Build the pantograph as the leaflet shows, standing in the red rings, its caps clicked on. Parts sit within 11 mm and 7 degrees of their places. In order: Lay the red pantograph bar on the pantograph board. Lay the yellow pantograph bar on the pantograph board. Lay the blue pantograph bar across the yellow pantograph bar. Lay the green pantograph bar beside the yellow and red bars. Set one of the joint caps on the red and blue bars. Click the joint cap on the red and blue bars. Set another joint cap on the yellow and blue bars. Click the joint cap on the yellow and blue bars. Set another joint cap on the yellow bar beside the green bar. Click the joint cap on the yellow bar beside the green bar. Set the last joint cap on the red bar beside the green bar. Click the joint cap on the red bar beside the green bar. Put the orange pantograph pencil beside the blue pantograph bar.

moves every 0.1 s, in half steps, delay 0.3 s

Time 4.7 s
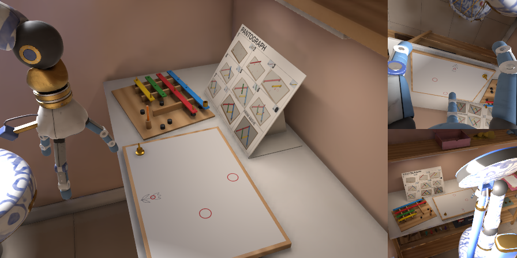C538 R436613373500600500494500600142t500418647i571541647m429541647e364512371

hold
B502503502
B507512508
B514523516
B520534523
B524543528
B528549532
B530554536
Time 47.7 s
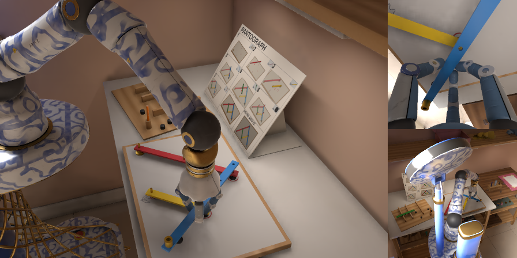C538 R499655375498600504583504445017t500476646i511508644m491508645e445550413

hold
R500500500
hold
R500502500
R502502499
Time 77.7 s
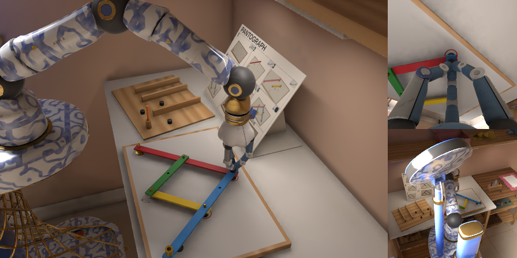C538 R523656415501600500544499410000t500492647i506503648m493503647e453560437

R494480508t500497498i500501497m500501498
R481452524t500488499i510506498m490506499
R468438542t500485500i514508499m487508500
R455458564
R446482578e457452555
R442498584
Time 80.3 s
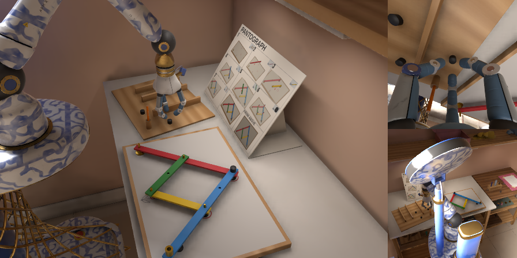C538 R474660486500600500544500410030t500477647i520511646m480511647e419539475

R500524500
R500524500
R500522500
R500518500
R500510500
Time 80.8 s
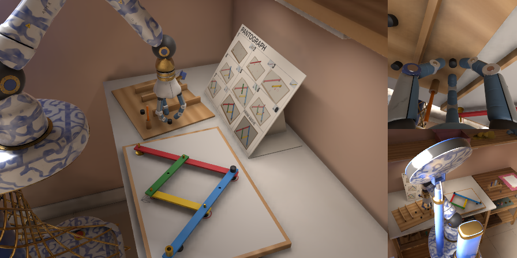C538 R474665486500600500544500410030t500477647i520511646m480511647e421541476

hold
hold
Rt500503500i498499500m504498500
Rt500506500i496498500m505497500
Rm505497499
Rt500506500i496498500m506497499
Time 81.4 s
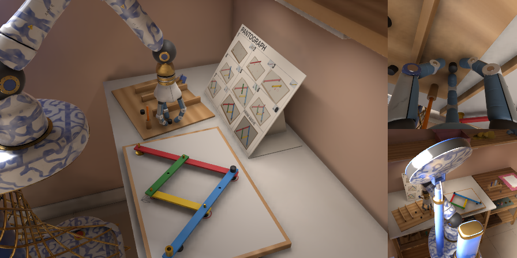C538 R474668486500600500544500410029t500477647i520511646m481511647e423543477

Rt500506500i496498500m505497500
Rt500506500i496497500m504498500
Ri496497500
Rt500503498i496497498m504498497
Rt500506496i492495495m509495495
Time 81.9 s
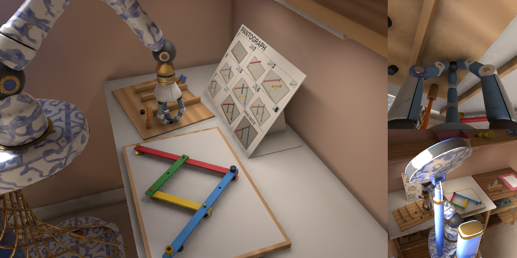C538 R474668486500600500544500410014t500486647i515509647m488507647e423543477

Rt500509495i489493493m512493493
Ri489494494m511494494
hold
hold
R503480487500504500500
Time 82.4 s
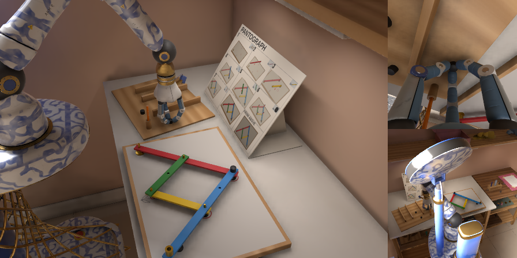C538 R474668486500600500544500410012t500487646i514508646m489506646e423543477

R507462471500512500500
R514458444500522500500
R523464423500532500500
R524470413500538500500
R525474408500540500500
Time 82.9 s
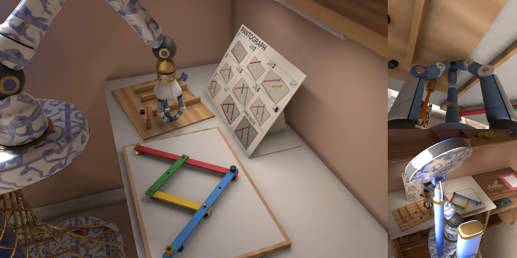C538 R475663481500600500538500408012t500487646i514508646m489506646e422540475

R525478408498538501500
R525480408498538501500
R525480408500538500500
R525480408500538500500e519504476
R524482411498538501500
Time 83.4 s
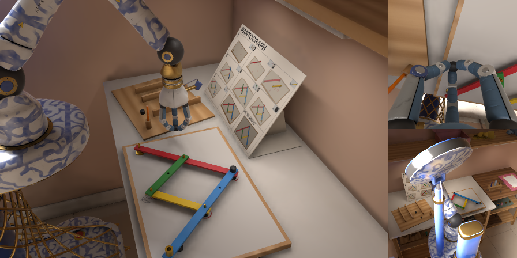C538 R482656457500600500504500400012t500487646i514508646m489506646e424536465

R524484413498538501500
R526486410500538500500
R525486408500538500500
R524488411498538501500
R524488411498538499500
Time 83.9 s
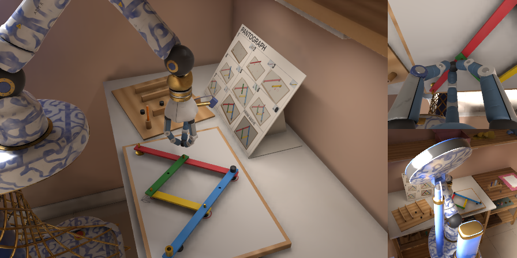C538 R489650430500600501464500407012t500487646i514508646m489506646e432537456

R525488408499538498500
R526490410499538498500
R524494411500538500500
R524498411500538500500
R523506415498536501500
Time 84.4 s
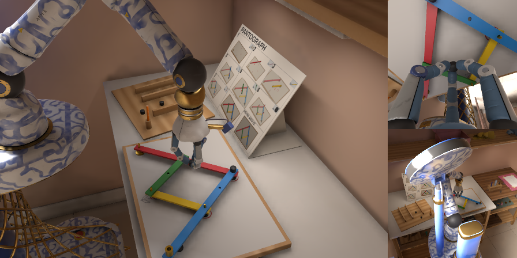C538 R495647408500600500436500423012t500487646i514508646m489506646e438541448

R520516428498530499500
R513526455499518498500
R505530480499508498500
R501520496
hold
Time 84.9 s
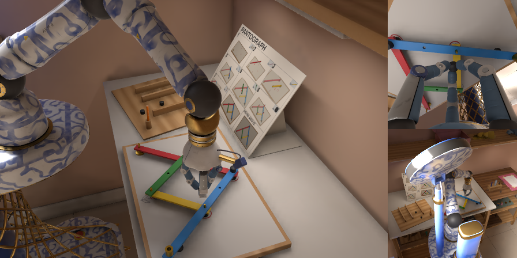C538 R502650386499600500415500447012t500487646i514508646m489506646e449552435

R500500500500500500500
hold
hold
R502508499
R505518497
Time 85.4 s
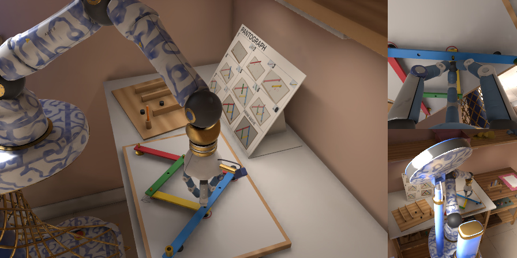C538 R502653385500600500414500448012t500487646i514508646m489506646e450554435

R505520497
R502514499
R500514500
R500514500
R500508500
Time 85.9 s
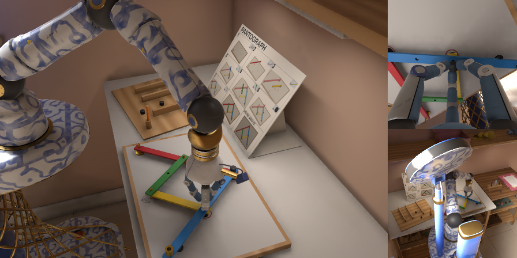C538 R503656385500600500414500448012t500487646i514508646m489506646e451556434

hold
hold
Rt500504498i495497497m506498497
Rt500500499i499500500m501500500
Rt500499500i501500500m499500500
Rt500498500i501501500m498501500
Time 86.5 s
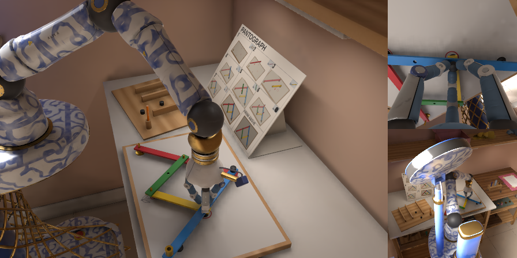C538 R503658385500600500414500448012t500487646i514508646m489506646e451557433

Rt500498500i502501500m498501500
Rt500497500i502501500m498501500
Rt500497500i503502500m497502500
Rt500497500i501501500m497502500
hold
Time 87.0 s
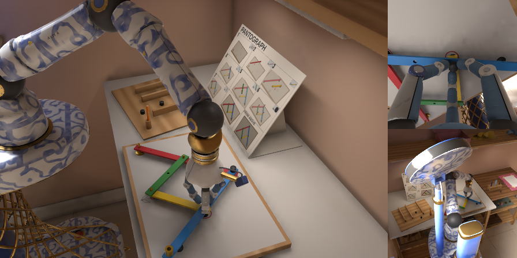C538 R503658385500600500414500448017t500484646i516510647m486508647e451557433

Rt500498500i500499500
R500494500
R500486500
R501482498
R501484498
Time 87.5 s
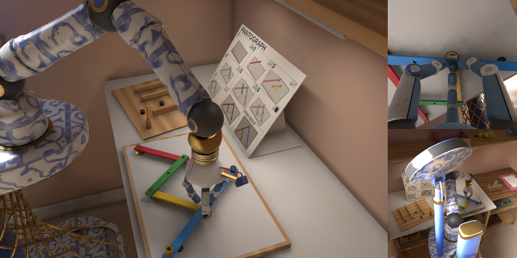C538 R503658385500600500414500448024t500480647i518510647m483510647e451557433

R501488498
hold
hold
Rt500503500i497499500m502499500
Rt500505500i495498500m504498500
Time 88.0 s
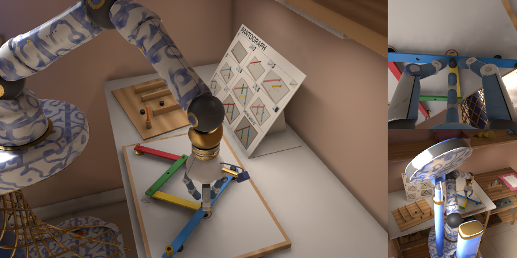C538 R503654384500600500414500448024t500480647i518510647m483510647e451555433

Rt500505500i495498500
Rt500505500i495497500m504497500
Rt500505500i495497500m504497500
Rt500505500i495497500m505497500
Rt500505500i495497500m505498500
Rt500505500i495497500m505497500
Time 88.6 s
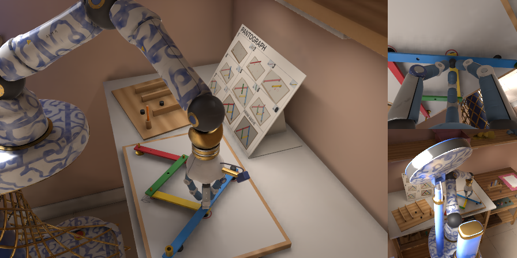C538 R503655384500600500414500448012t500486647i512507647m488507647e451555433

Rt500505500i495497500m505497500
Rt500503498i495497497m505497497
Rt500507497i491494495m509495495
R500506500t500505497i493496496m506496496
R500512500t500505498
R500514500
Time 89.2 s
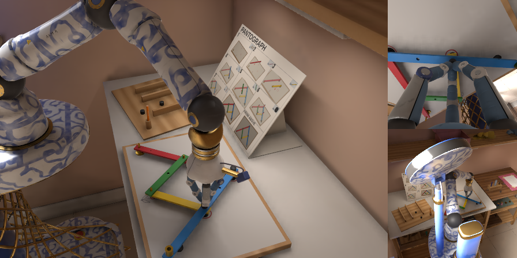C538 R503655384500600500414500448000t500492647i507504648m493504648e451555433

R500518500m506497497
R500522500
R502526501
hold
R502526501t500507496i491495495m509496496
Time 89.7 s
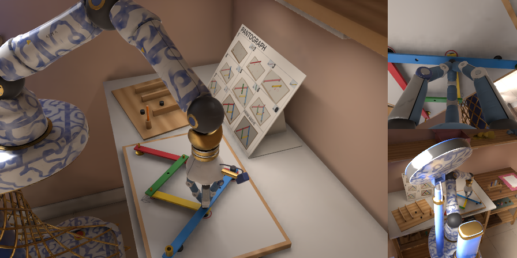C538 R503656384500600500414500448000t500493647i506503647m493503647e451556433

hold
Rt500507497
R502522501
R502502501t500502498i496499497m504499498
R500478506t500492499i506504499m494504500
R490450525500496500500t500485500i513508500m488508500e478466527
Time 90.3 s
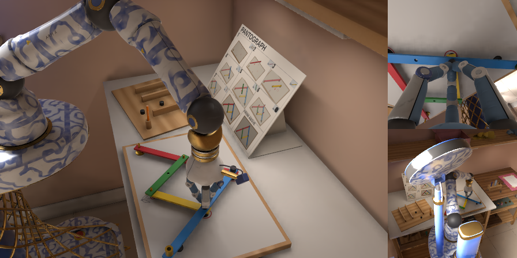C538 R503656384500600500414500448000t500493647i506503647m493503646e451556433

R477432547500490500500t500486501m488507501e464448543
R467446571500486500500i509505501m491505501e456442551
R461466585500484500500t500497500e449444557
R455480595500482500500
R454488599501480502500
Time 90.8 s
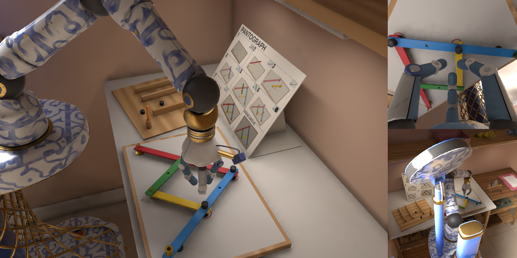C538 R499644394500600500418500443027t500478647i518511647m482510647e444546441

R456492599501480502500
R455494597501482502500
R455494595501482502500
R455494597501482502500
R456496599501482502500
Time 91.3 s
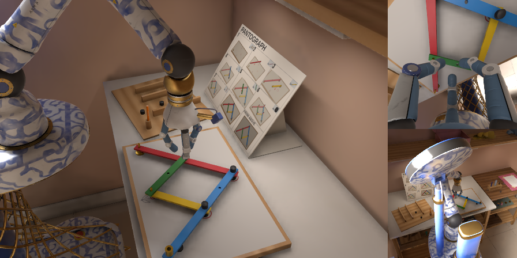C538 R486641420501600499429500430030t500477647i520511647m480511647e428534455

R455496597501482502500
R455498597502482501500
R457498594502482501500
R457500596500480500500
R455502597500480500500
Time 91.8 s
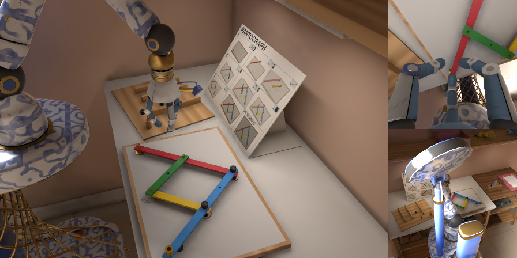C538 R474640446500600500442500418030t500477647i520511647m480511647e412527463

R455502597501482502500
R455502597502482501500
R455502597502482499500
R455506595500482500500
R457514594501482502500
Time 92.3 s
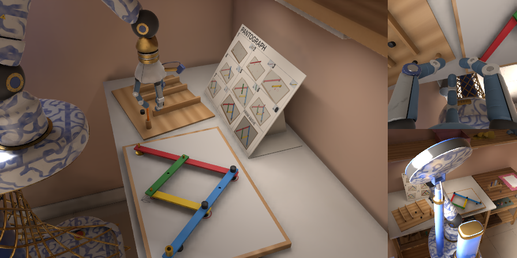C538 R463640470500600499456499410030t500477647i520511647m480511647e402525468

R461524587502484501500e479518537
R468538573502486499500
R473550555500488500500
R485558535
R492560517502496501500
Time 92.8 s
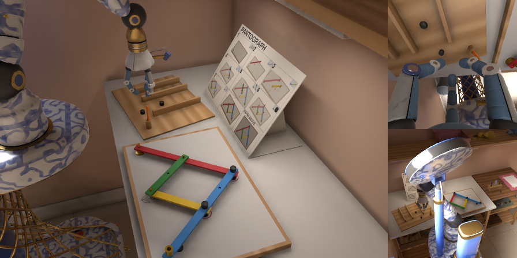C538 R451646497500600499473499404030t500477647i520511647m480511647e393529478

R497550505
R500536500502500499500
R499518498
R499506498
hold
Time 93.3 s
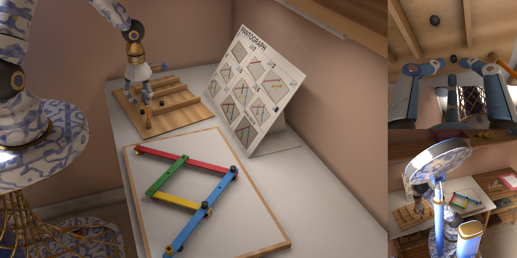C538 R448659502500600500476500403030t500477647i520511647m480511647e397535485

hold
R499510498
R497522495
R497526497
R498524499
R500522500
